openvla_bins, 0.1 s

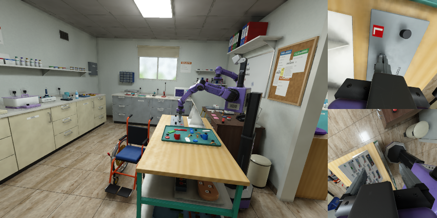R 694 -299 1800, -6 97 22, 94 12 -31, 94. L 193 116 1649, -5 98 21, -99 -7 8, 3. Base. Camera 523, 5 -97 -22

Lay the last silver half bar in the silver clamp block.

128 128 128 128 128 128 255 128 128 128 128 128 128 0 128 128 128
